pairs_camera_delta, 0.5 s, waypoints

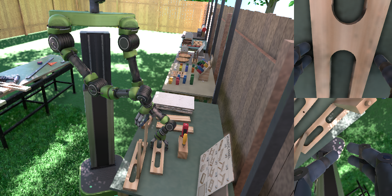R -40 166 1221, -31 87 37, -66 8 -74, 14, tips 0 -16 146, 12 15 147, -12 15 146. L 97 398 1578, -5 89 46, -99 -10 9, 104, tips 0 61 146, 12 -60 147, -12 -60 147. Base. Camera 1867, 6 -89 -46

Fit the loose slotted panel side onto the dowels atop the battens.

R: position x=+0 y=+0 z=+0 grip=+1 thumb thumb_x=+0 thumb_y=+0 thumb_z=-1 index index_x=+0 index_y=+0 index_z=+0 middle middle_x=+0 middle_y=+0 middle_z=+0 | L: position x=+0 y=+0 z=+0 grip=-23 thumb thumb_x=+0 thumb_y=-17 thumb_z=+0 index index_x=+0 index_y=+15 index_z=+0 middle middle_x=+0 middle_y=+15 middle_z=+0 | base forward=+0 left=+0 turn_left=+0.0
